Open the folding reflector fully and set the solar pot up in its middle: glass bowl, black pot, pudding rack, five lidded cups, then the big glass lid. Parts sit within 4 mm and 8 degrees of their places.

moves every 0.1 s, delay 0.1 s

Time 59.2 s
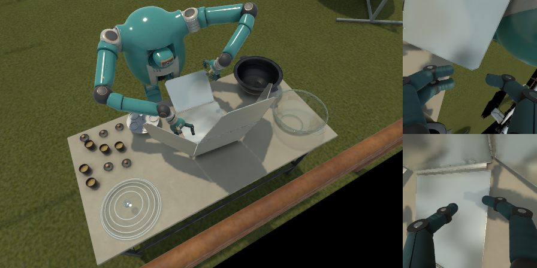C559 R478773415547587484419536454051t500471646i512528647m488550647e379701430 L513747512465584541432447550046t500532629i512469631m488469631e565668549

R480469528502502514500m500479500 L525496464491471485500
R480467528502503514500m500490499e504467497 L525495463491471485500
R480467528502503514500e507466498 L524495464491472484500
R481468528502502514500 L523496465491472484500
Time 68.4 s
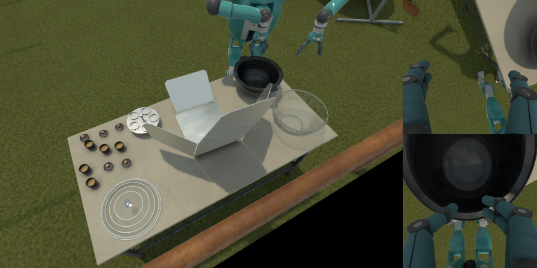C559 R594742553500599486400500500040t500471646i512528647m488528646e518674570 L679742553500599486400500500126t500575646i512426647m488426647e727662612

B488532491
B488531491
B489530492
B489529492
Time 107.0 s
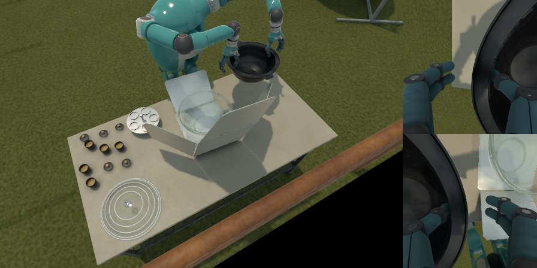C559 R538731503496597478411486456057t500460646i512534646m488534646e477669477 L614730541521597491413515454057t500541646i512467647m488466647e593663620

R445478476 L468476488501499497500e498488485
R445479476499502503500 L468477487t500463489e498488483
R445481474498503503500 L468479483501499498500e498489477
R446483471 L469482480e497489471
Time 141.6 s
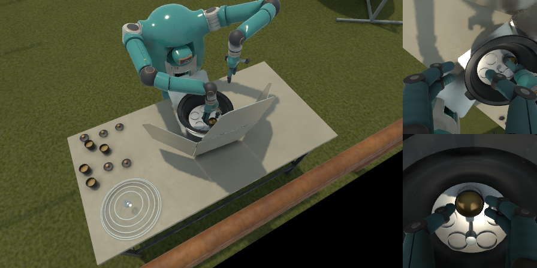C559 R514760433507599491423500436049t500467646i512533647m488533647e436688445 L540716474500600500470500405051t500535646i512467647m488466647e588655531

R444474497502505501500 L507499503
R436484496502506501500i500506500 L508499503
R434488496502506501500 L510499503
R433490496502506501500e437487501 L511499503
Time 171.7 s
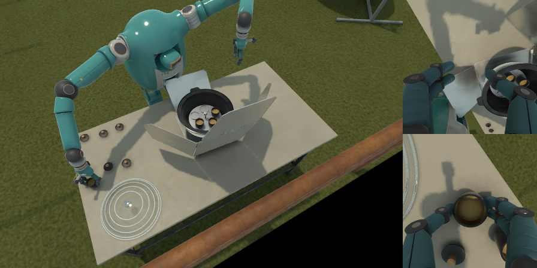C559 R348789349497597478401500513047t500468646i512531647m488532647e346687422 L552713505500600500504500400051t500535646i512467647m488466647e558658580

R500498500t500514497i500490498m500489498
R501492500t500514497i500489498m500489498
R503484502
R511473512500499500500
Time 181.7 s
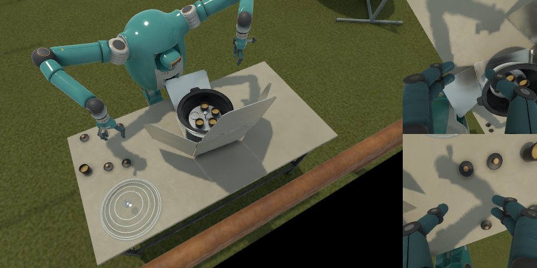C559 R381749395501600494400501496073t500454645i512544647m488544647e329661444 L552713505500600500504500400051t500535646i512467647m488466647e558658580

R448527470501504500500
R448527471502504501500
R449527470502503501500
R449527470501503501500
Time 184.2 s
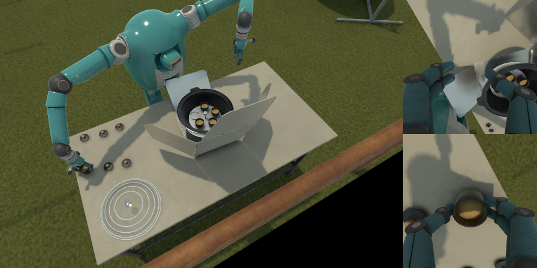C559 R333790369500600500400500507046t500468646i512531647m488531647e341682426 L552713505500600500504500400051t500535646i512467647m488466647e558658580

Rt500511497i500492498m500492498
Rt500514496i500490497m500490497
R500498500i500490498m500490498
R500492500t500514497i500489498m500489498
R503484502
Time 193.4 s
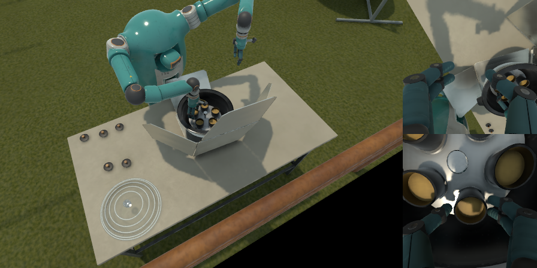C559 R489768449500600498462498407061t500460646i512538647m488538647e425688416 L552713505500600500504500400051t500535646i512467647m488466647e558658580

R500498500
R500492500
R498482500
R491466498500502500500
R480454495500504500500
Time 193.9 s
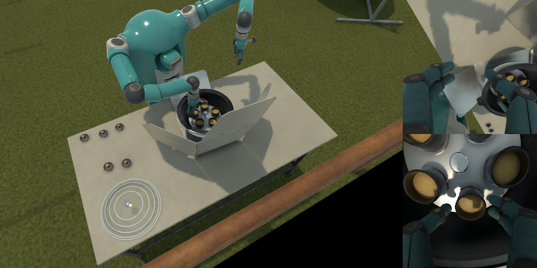C559 R489764449500600498463498407062t500460646i512539647m488539647e425686416 L552713505500600500504500400051t500535646i512467647m488466647e558658580

R462457491501508500500
R447467488501511501500
R440475486500512501500
R438479486500513500500e434480496
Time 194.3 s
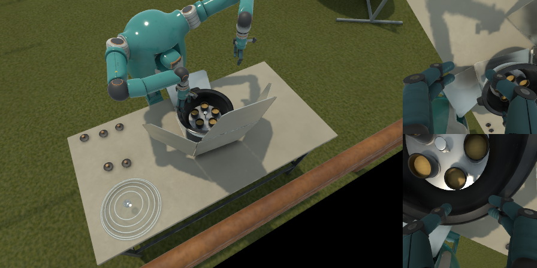C559 R473746446501600498452499412062t500460646i512539647m488539647e408675411 L552713505500600500504500400051t500535646i512467647m488466647e558658580

R438482484501514501500e429482502
R438484481501514501500e426484510
R439487476501514501500
R441491471501515501500
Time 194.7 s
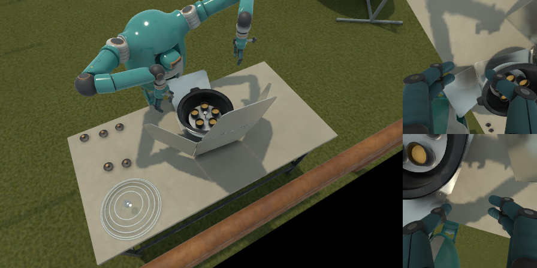C559 R446737439501600499435499424062t500460646i512539647m488539647e377667412 L552713505500600500504500400051t500535646i512467647m488466647e558658580

R445496464500515500500
R449500459500515500500
R453505454500515501500
R457509450500514501500
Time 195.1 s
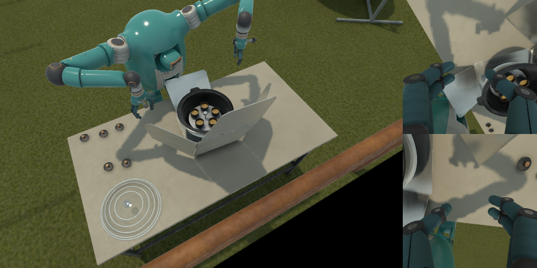C559 R418735422501600500418501443062t500460646i512539647m488539647e342664429 L552713505500600500504500400051t500535646i512467647m488466647e558658580

R461513446500514500500
R464516445500514500500
R467522446500513500500
R470529449499512501500
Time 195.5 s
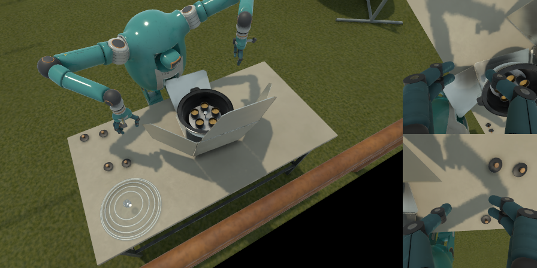C559 R402740402501600501409501459062t500460646i512539647m488539647e337665434 L552713505500600500504500400051t500535646i512467647m488466647e558658580

R475541457499510501500
R481551467499508500500
R489557480499505500500e515515483 Le499500500
R496555491499502500500
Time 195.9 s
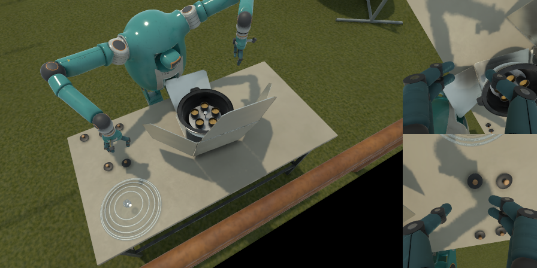C559 R390758383500600501403500474062t500460646i512539647m488539647e340669430 L552713505500600500504500400051t500535646i512467647m488466647e558658580

R501541497
R501525500
R501511500
hold
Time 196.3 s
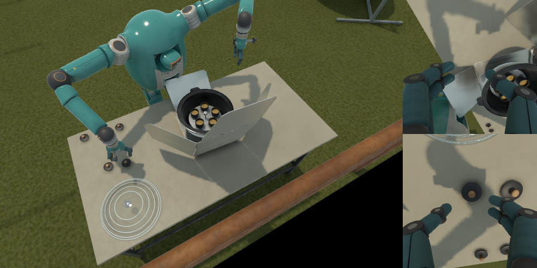C559 R389776380500600500403500476062t500460646i512539647m488539647e345675424 L552713505500600500504500400051t500535646i512467647m488466647e558658580

hold
hold
hold
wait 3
R500509499t500505500i500495500m500495500
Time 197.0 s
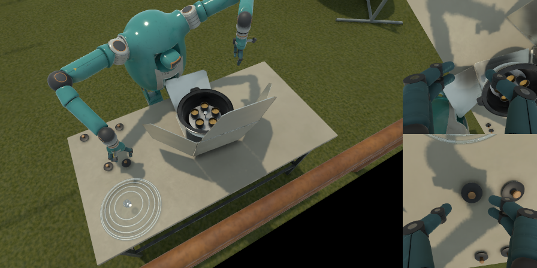C559 R389776380500600500403500476062t500460646i512539647m488539647e345675424 L552713505500600500504500400051t500535646i512467647m488466647e558658580

R500519498
R500526499501501500500t500505500i500495500m500495500
R500526499t500505500i500495500m500495500
R500521500t500506500i500495500m500495500
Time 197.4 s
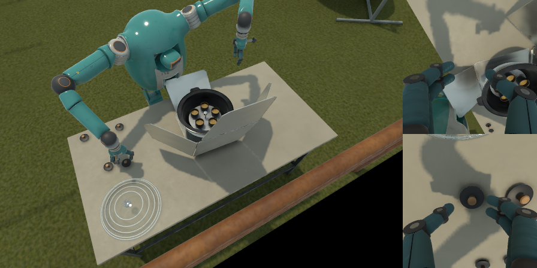C559 R389785380500600501403500476052t500465646i512534647m488534647e347679422 L552713505500600500504500400051t500535646i512467647m488466647e558658580

R500514500i500495500m500495500
R500507500t500506500i500495500m500494500
R500502500t500506500i500495500m500494500
Rt500506500i500495500m500494500
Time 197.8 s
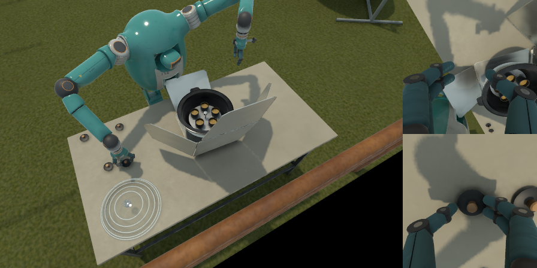C559 R389790380500600500403500476040t500471646i512529647m488529647e349683420 L552713505500600500504500400051t500535646i512467647m488466647e558658580

Rt500506500i500494500m500494500
Rt500506500i500495500m500494500
Rt500506500i500495500m500494500
Rt500506500i500494500m500494500
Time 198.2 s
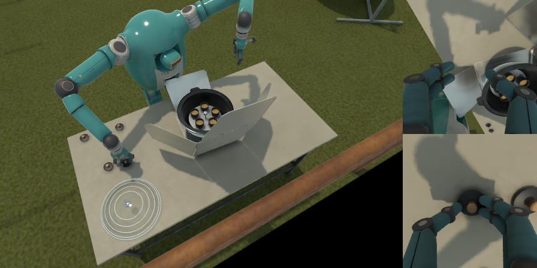C559 R389790380500600500403500476027t500479646i512523647m488522647e349683420 L552713505500600500504500400051t500535646i512467647m488466647e558658580

Rt500506500i500495500m500494500
Rt500506500i500494500m500494500
Rt500506500i500494500m500494500
Rt500506500i500494500m500494500
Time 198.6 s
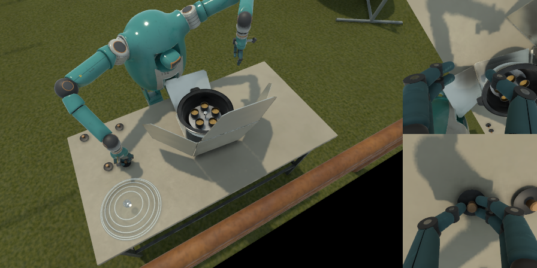C559 R389790380500600500403500476013t500486646i512517647m488515647e349683420 L552713505500600500504500400051t500535646i512467647m488466647e558658580

Rt500506500i500494500m500494500
Rt500502499i500498499m500498499
Rt500507496i500495497m500495497
Rt500511494i500492496m500491495
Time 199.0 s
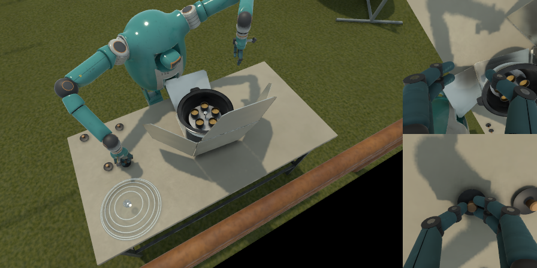C559 R389790380500600500403500476009t500488647i512514647m488513648e349683420 L552713505500600500504500400051t500535646i512467647m488466647e558658580

Rt500514493i500490496m500489495
R500499500
R500493500
R500484500t500512495
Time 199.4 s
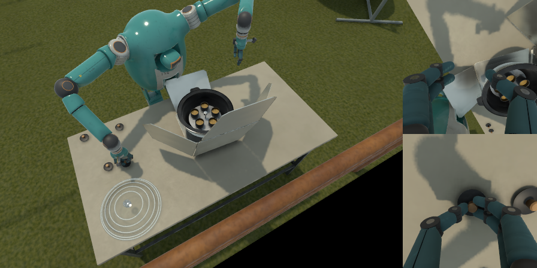C559 R389789380500600500403500476006t500490645i512513646m488512646e349682421 L552713505500600500504500400051t500535646i512467647m488466647e558658580

R501470500
R501456501
R502446504500499500500
R505441509500498500500
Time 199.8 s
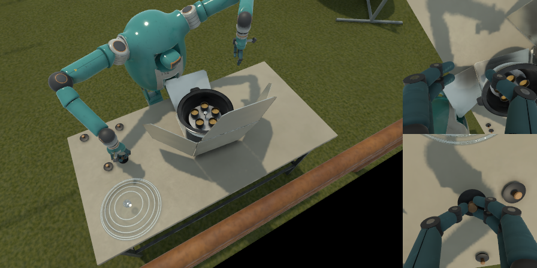C559 R389774380500600500403500476006t500490645i512513646m488512646e345676424 L552713505500600500504500400051t500535646i512467647m488466647e558658580

R511441516500497500500
R517446524500496500500
R523453532501495500500
R528460539501495501500
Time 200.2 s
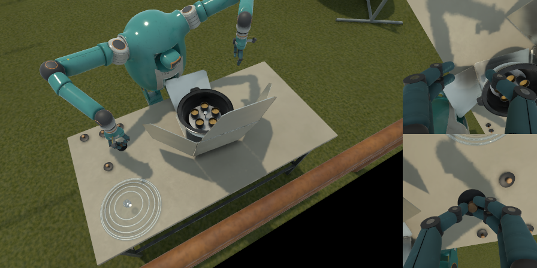C559 R395749388501600499404500472006t500490645i512513646m488512646e339668431 L552713505500600500504500400051t500535646i512467647m488466647e558658580

R532470544501494501500
R534478547501493500500
R537484549501492500500e513496490
R538488549500492500500
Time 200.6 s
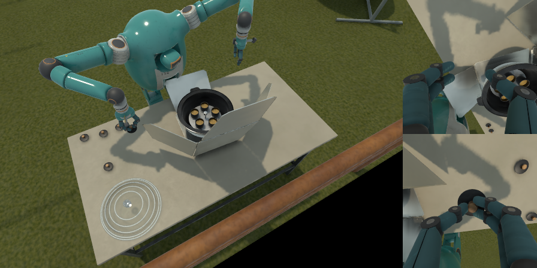C559 R410737408500600500407500462005t500490645i512513646m488512646e339665432 L552713505500600500504500400051t500535646i512467647m488466647e558658580

R541490547500492500500
R544494543501492500500
R549497538501492500500
R552499533501492500500e561502473
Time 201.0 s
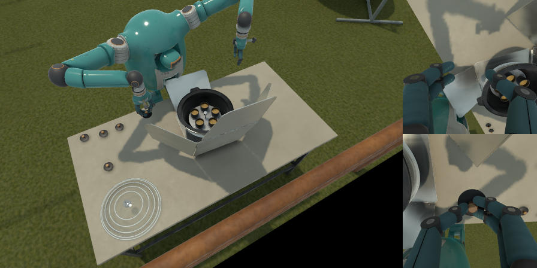C559 R429733427500600499413499451005t500490645i512513646m488512646e353665422 L552713505500600500504500400051t500535646i512467647m488466647e558658580

R556502526501492500500e567502478
R559505520501492499500e570505485
R561509514501492499500e569509491
R561512507500492499500e564511497
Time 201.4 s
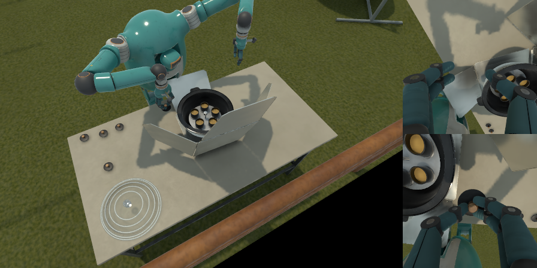C559 R458735438500600500420500440005t500490645i512513646m488512646e389667411 L552713505500600500504500400051t500535646i512467647m488466647e558658580

R561515501500492499500e560514502
R562516496500492499500e556515506
R560518493500492499500
R561518492500493499500
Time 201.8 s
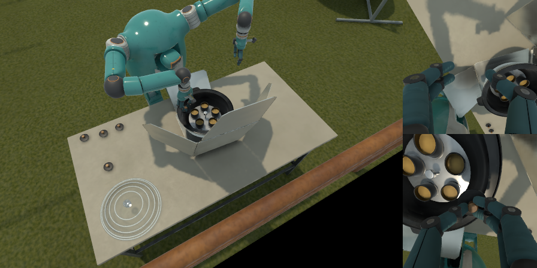C559 R482741438499600500427500432005t500490645i512513646m488512646e409672412 L552713505500600500504500400051t500535646i512467647m488466647e558658580

R561518492500493499500
R559519492499493499500
R552521492499494499500
R542523493500495499500
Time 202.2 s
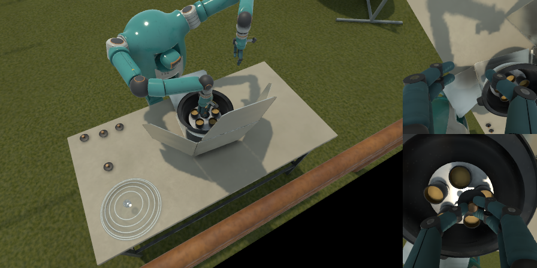C559 R510751434499600500435500424005t500490645i512513646m488512646e437682423 L552713505500600500504500400051t500535646i512467647m488466647e558658580

R523521495500497499500
R508517497
R501510498
R499504499499500499500
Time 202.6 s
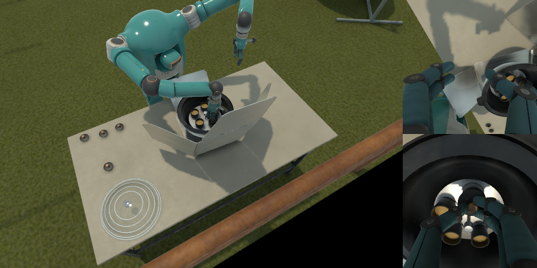C559 R516758433499600501438500422005t500490645i512513646m488512646e443687427 L552713505500600500504500400051t500535646i512467647m488466647e558658580

hold
Rt500511495i500489496
hold
hold
R500501500499500500500
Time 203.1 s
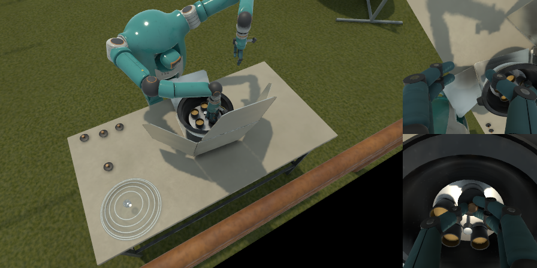C559 R516758433500600500438500422005t500490645i512513646m488512646e443687427 L552713505500600500504500400051t500535646i512467647m488466647e558658580

R499502500
R499504500499500501500
R500505500
R500506500
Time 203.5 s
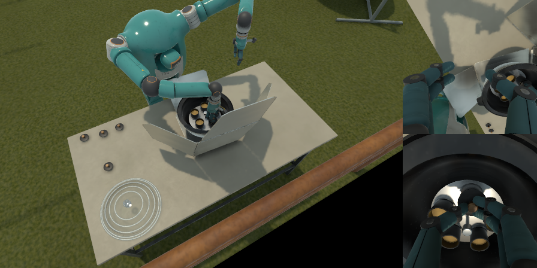C559 R516759433499600498438498422005t500490645i512513646m488512646e443687427 L552713505500600500504500400051t500535646i512467647m488466647e558658580

R500505500
R500503500
hold
hold
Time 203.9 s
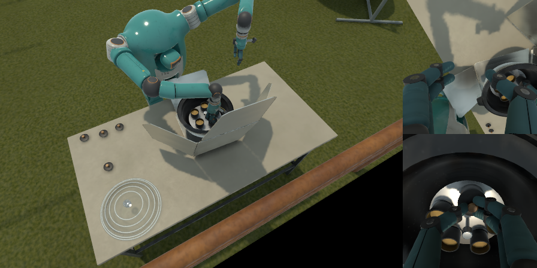C559 R516761433499600498437498422005t500490645i512513646m488512646e443688427 L552713505500600500504500400051t500535646i512467647m488466647e558658580

Rt500508497i500492497m500493498 L493501495500504500500t500496500i500505500m500505500
Rt500503499i500497499m500498499 L485501488500509500500t500495500
Rt500499500i500501500m500501500 L472502479500516500500t500495500i500505500m500505500
R500499500t500498500i500502500m500502500 L461503472500522500500t500495500i500506500m500506500
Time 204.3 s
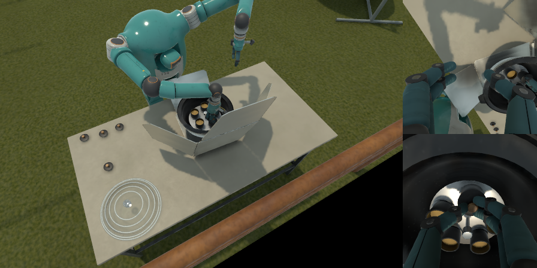C559 R516761433499600498437498422007t500489645i512514646m488512647e443688427 L547714502500600500495500400044t500532646i512470647m488470647e559658577

R499493500t500497500i500503500m500503500 L454505471500526500500t500498500i500501500m500502500
R496483499500501500500t500496500i500504500m500504500 L452505472500527500500t500494499i500505499m500505499e500495456
R485472494500506500500t500487500i500512500m500512500 L451506476500527501500t500497500i500502500m500502500e497495457
R471465489500511500500i500510500m500510500 L450507479500527501500t500495499i500505499m500504499e495497457
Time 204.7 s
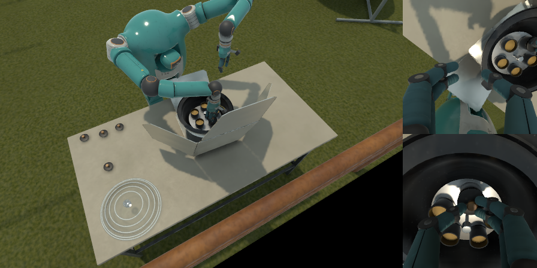C559 R515756433499600498436498423014t500485646i512517647m488516647e442686426 L527716490501600501457501410035t500527645i512474647m488474647e560656559

R459462484500515499500t500491500i500506500m500507500 L449507482499527500500t500501500i500501500m500500501
R450469482501518500500i500501500 L449509486500527500500t500501500m500500501
R448467480501520500500 L449508490500527501500m500499500
R448467481501521500500 L448509493500527501500
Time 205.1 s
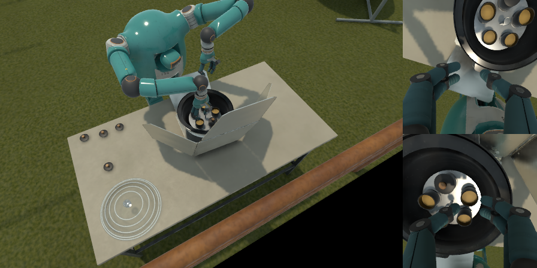C559 R493739425500600498417499444033t500474646i512525647m488524647e419674415 L502720483500600501420501439033t500526645i512476646m488475647e555656535

R448468481501520501500e448477490 L448510496499527501500i500499500e481500458
R448468481501520501500 L447511499499527501500e477499459
R449468481501520500500 L446511504500527500500
R448468481500520500500 L446512507500527500500
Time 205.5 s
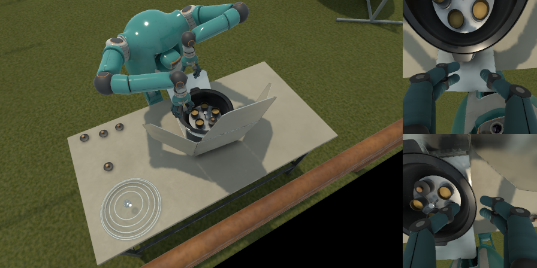C559 R470724417500600499404500472033t500474646i512525647m488524647e395665412 L478724483501600500403501477034t500526645i512476646m488475646e544656516

R448467480500520501500 L447512510500526501500
R448468480501520501500 L450512512500524501500
R449468481501520500500 L463509510500518500500
R449468481500519500500 L476506507500511500500
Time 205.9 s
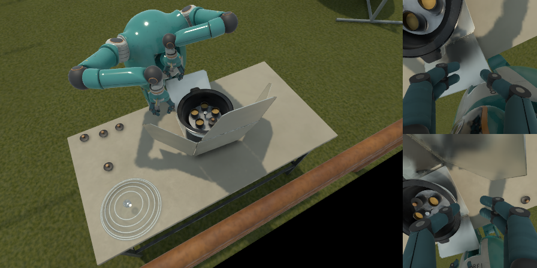C559 R450712409500600500400500499033t500474646i512525647m488524647e378660414 L459729487501600500400501509034t500526645i512476646m488475646e533658503

R452469482500518501500e461490516 L489503503500505501500
R458473484501517501500
R469480488501513500500
R481489492500507500500
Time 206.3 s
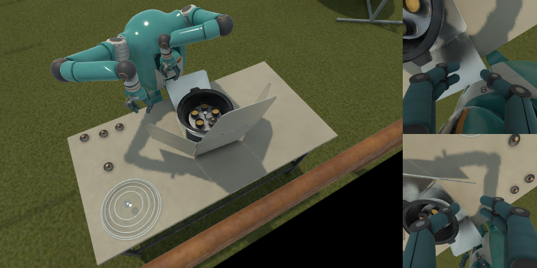C559 R429699402501600500403501526033t500474646i512525647m488524647e360657421 L455730489500600500401500516034t500526645i512476646m488475646e527658499

R491495496500503501500
R498498499500501501500 L500500500
R501500500
hold
